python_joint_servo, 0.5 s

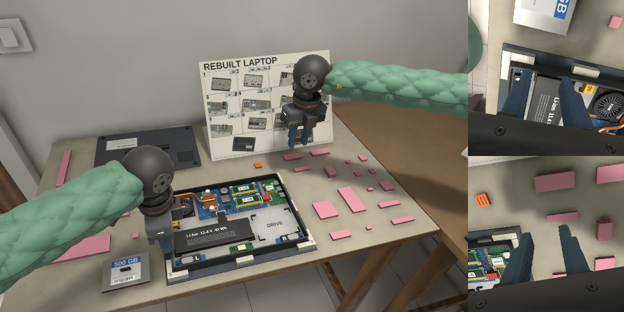R joints 97 31 -95 86 -84 89 -130, 878 -96 106, 0 1 -100, 8 -100 -1, 31. L joints 101 61 -100 119 94 -87 -33, 670 301 74, 1 0 -100, 100 0 1, 33. Torso joints 515. Camera 286 254 635, 72 -20 -66, -26 -97 1
right.servo_j([1.700, 0.537, -1.655, 1.503, -1.464, 1.548, -2.264])
right.gripper.move(0.031)
left.servo_j([1.760, 1.070, -1.746, 2.081, 1.632, -1.510, -0.570])
left.gripper.move(0.033)
torso.move(0.515)

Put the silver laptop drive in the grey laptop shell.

right.servo_j([1.699, 0.537, -1.656, 1.500, -1.463, 1.548, -2.266])
left.servo_j([1.773, 1.224, -1.771, 2.080, 1.617, -1.518, -0.725])
left.gripper.move(0.015)
